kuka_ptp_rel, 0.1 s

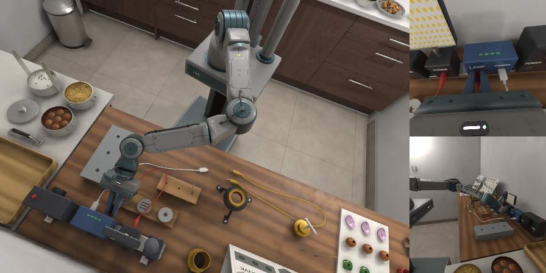R joints -39 96 -82 86 149 61 102, 812 18 59, 80 17 -58, 20 -98 -1, 11. Torso joints 586. Base. Camera 842 255 881, -46 -14 -88, -51 85 14

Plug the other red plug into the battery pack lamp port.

PTP_REL {A1 0.14, A2 0.06, A3 -0.06, A4 -0.50, A5 -0.11, A6 -0.27, A7 0.27}
GRIP(5.5)
